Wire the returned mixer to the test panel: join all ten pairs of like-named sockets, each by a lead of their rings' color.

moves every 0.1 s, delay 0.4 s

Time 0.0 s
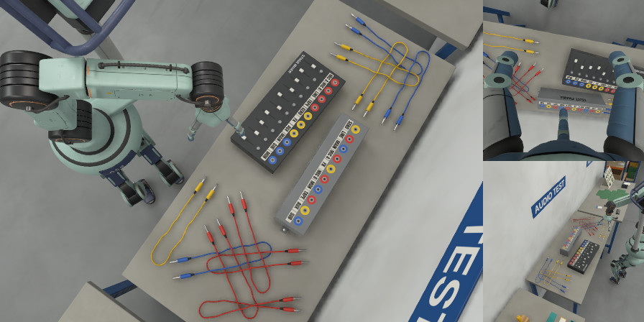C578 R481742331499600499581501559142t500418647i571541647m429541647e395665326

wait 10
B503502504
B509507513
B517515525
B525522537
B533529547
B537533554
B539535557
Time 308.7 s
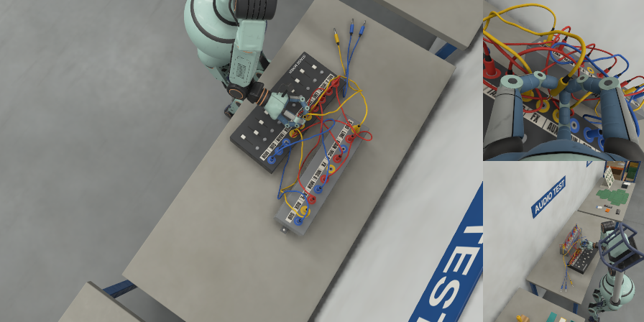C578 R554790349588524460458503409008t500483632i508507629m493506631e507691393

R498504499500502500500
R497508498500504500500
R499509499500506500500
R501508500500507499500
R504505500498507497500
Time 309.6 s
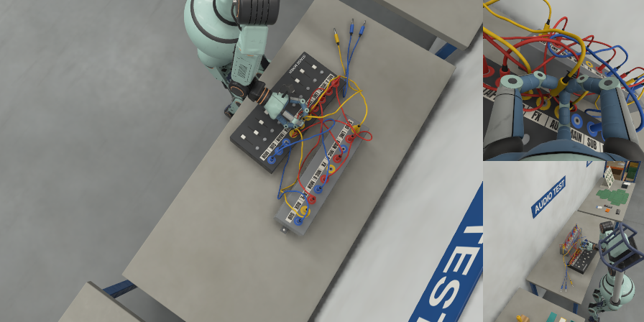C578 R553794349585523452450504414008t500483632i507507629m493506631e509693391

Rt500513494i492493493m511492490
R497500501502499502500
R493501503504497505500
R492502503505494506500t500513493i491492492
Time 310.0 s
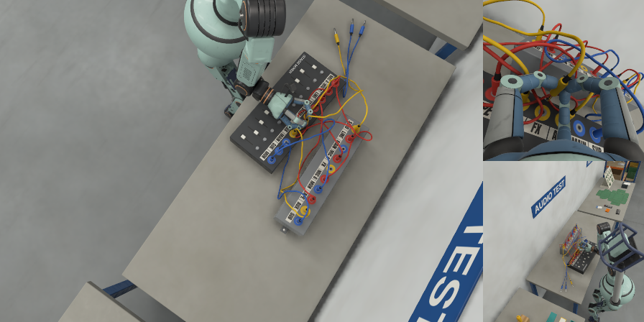C578 R556794347583512445445502417008t500483632i507507629m493506631e513699387

R493503502505494506500
R496503501503496504500
hold
hold
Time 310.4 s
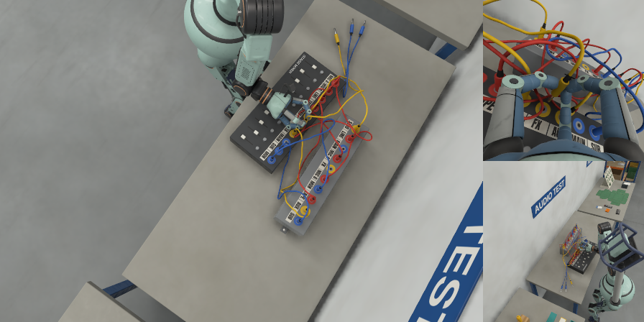C578 R555794348584517449447502415008t500484632i508508630m495508631e512698388

R500500500
hold
hold
R501501501499498501500
R502502502497495502500
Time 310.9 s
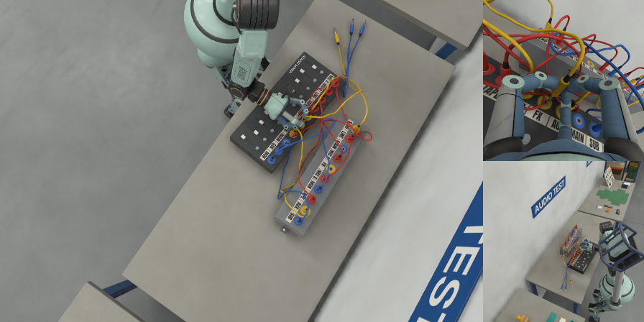C578 R553795349586523453452503412008t500484632i507508630m495508631e509695389

R503502503495493503500
R503503502495494503500
R501504501497497502500
R501503501
R502502501
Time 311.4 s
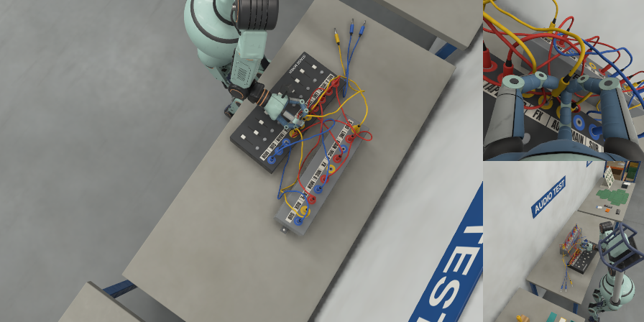C578 R554796350587523457456499410008t500484632i507508630m495508631e508695389

R502502501
R501503501
R500503500
R500504500
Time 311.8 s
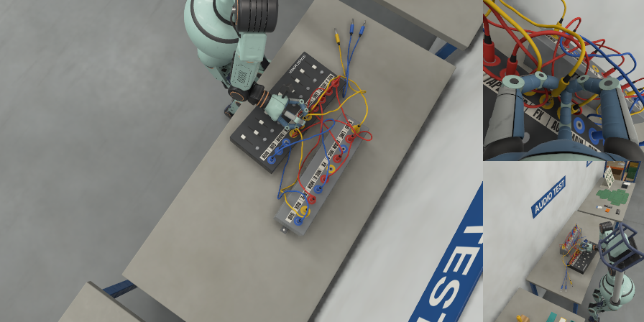C578 R555797350589523460460495409008t500484632i507508630m495508631e508697388

R500504500
R500505500
R500504499
hold
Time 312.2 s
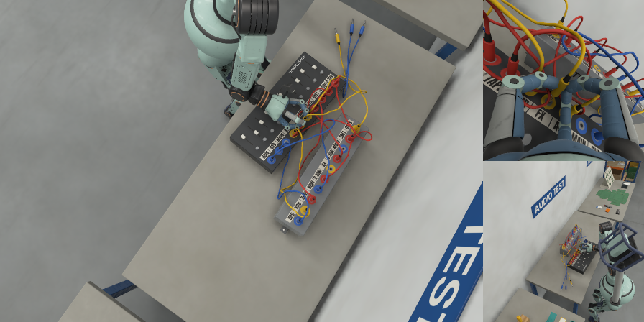C578 R555798350588523460460495409008t500484632i507508630m495508631e509698387

R500501500
hold
hold
hold
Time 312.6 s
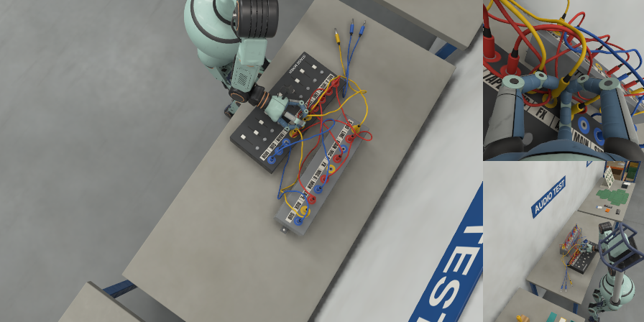C578 R555800350588523460460495409008t500484632i507508630m495508631e509699386

hold
R500500500504497508500t500514491i489490489m511488487
R500500499508495517500t500516489i487489487m513487485
R500501499508495520500t500517489i485488486m515486484
R500502499508495521500t500519487i483486483m517485481
R499504499508496521500t500516490i486488487m513486485
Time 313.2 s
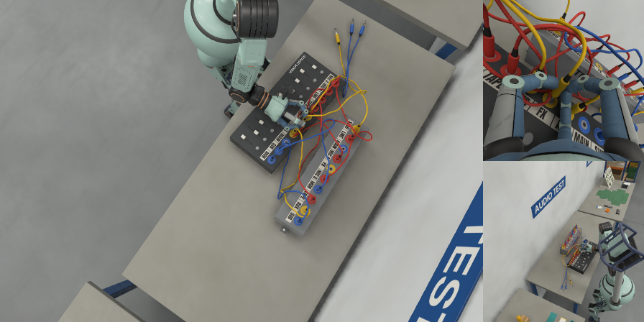C578 R555800350588523460460495409008t500484632i507508630m495508631e509699386

R498508499508496521500t500518488i484487484m515485482
R499512498507496518500t500520485i482486480m516484479
R501516498505497514500t500522483i480485478m518483476
R502518499502498508500t500523483i479484477m519483475
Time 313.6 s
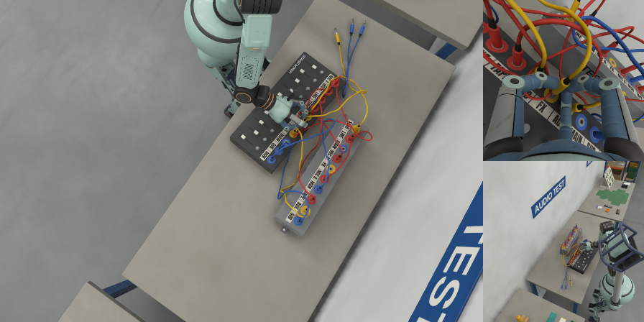C578 R555801350581551471469495405008t500484632i508508630m496508631e511687397

R503518499
R502513499500500501500m519483476
Rt500522484i479485478
hold
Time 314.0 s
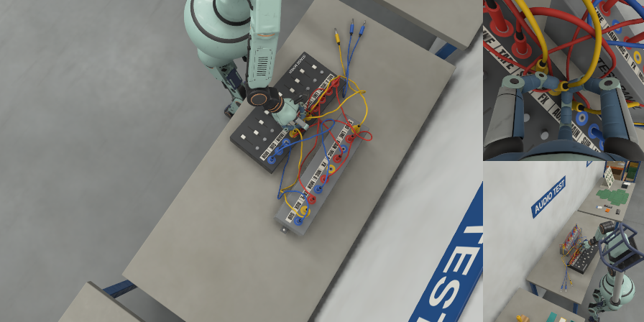C578 R554805350566572481475497403008t500484632i508508630m497508631e514683403

R502511499
Rm519483477
hold
R502510499t500521485i479485479m519485478
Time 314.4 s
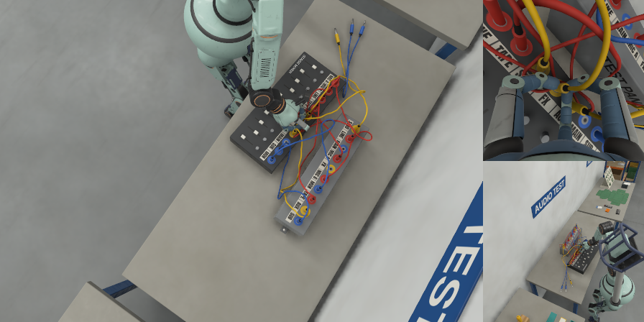C578 R554808350565574481476497403008t500485631i508508630m497508630e515684402

R501505499t500514491i486489488m511490487
R501500500t500501498i501498498m496499498
R501500500t500493501i511504502m486505502
R500497500t500492502i512504503m484506503
R494483502500500499500t500492502i512504504m483506504
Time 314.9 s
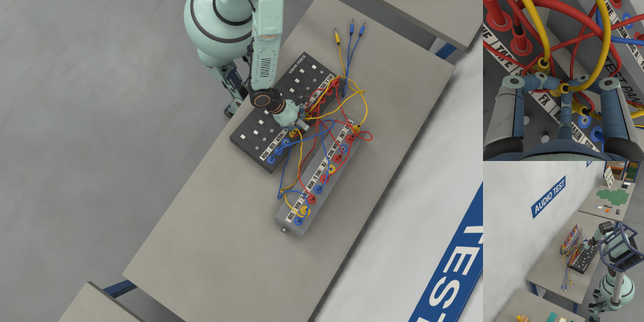C578 R554808350564574481476497403008t500485632i508508630m497508630e515684402

R487468504t500494501i505502502m484504503
R484455511503501498500t500499500m495500501
R486450520507503499500t500501500m501498500
R496453531512506501500t500502500
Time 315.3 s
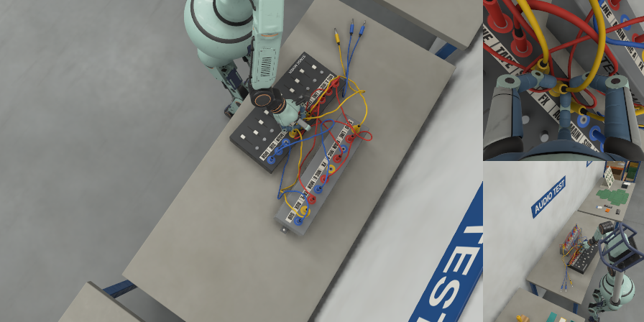C578 R554806350564574481475497403024t500478633i517511632m486511631e515683403

R508460541517509502500
R522474547522512503500
R531484551525514504500m501500500
R534492551525515505500
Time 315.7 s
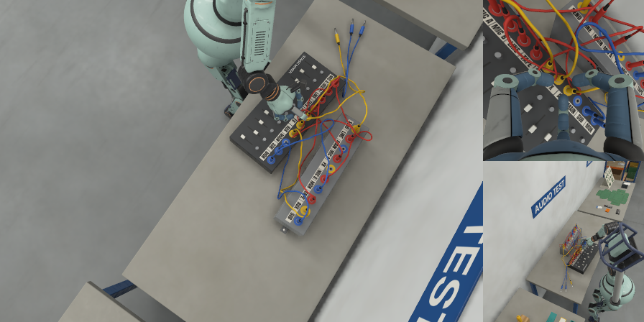C578 R548786357564575484471504404033t500476633i520512633m478512633e510673418

R535497552524515507500
R536501552523515509500
R536504553523515510500
R536508552522516512500
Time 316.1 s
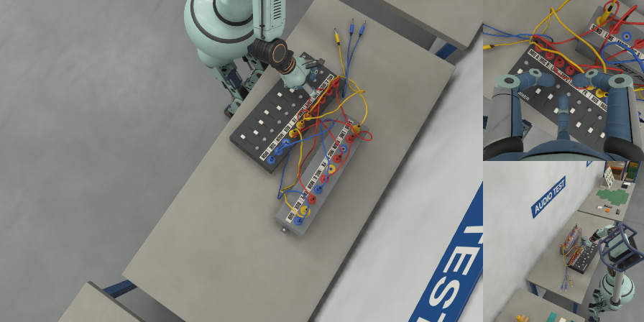C578 R557776378557582497453530417031t500477633i520512633m480512633e511665440

R535512551520516514500
R535516551517516515500
R535518550514515516500
R535520551512515517500
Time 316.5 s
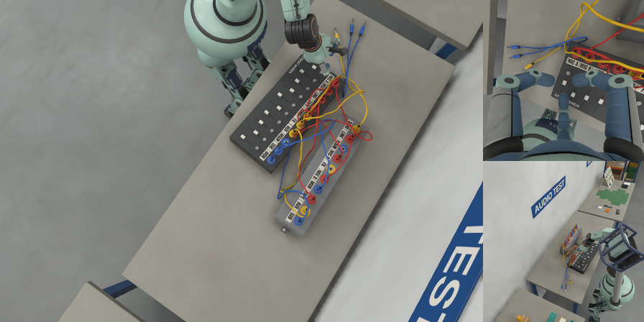C578 R571777400545588512430544444031t500477633i520512633m480512633e511664449

R534521550509516516500
R533522550506517515500
R533524552504517515500
R531526550502516513500
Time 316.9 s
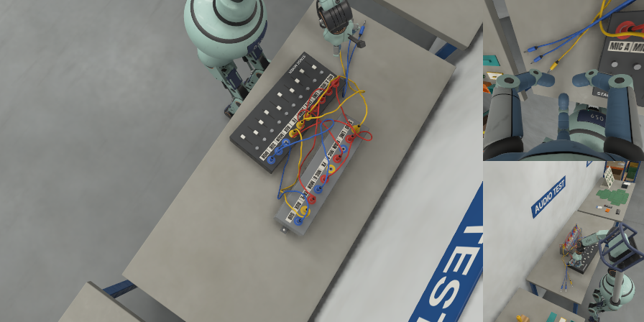C578 R585784422527593523410533472031t500477633i520512633m480512633e517665447

R528530548500515511500
R522534541499513509500
R515535531499510506500
R508530517499506503500
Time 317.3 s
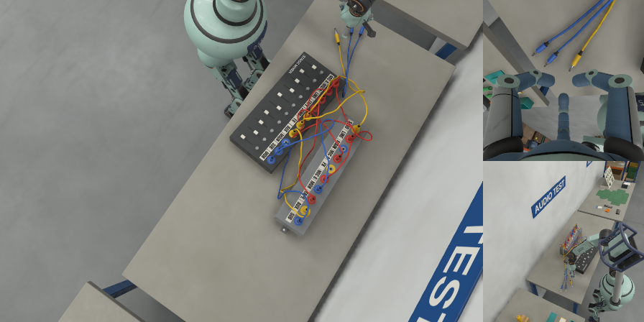C578 R599794444511596525401512498031t500477633i520512633m480512633e532670445

R502524507
R500513502
hold
hold
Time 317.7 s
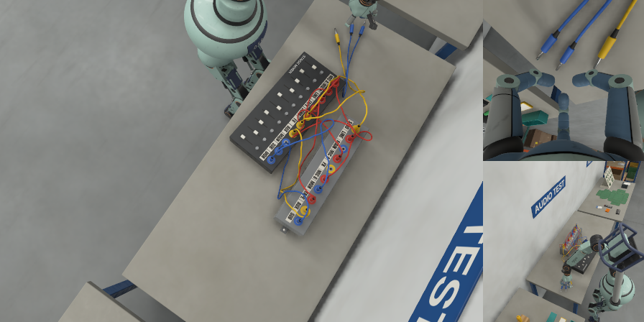C578 R607808459503598521401500515031t500477633i520512633m480512633e549678449

R499501499
R498505493500494500500
R496511487500488500500
R496517486501486500500
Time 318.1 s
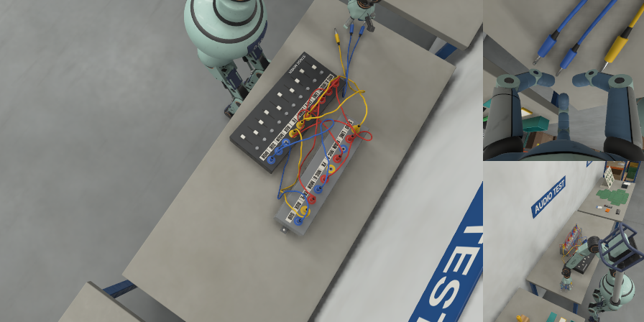C578 R607813460503598521401500516031t500477633i520512633m480512633e554681449

R496521489501487500500
R498520494500492500500
R499516498
R499509499
